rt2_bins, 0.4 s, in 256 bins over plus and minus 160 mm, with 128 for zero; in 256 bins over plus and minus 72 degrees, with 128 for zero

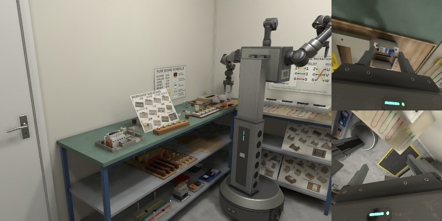R 419 -260 530, 0 0 -100, 90 -44 0, 110. L 474 682 107, 0 0 -100, 19 -98 0, 65. Base. Camera -1878 -1124 635, 60 76 -25, 78 -62 -1

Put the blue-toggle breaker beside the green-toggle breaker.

0 128 128 128 128 128 128 0 128 128 117 128 128 128 104 128 128 128
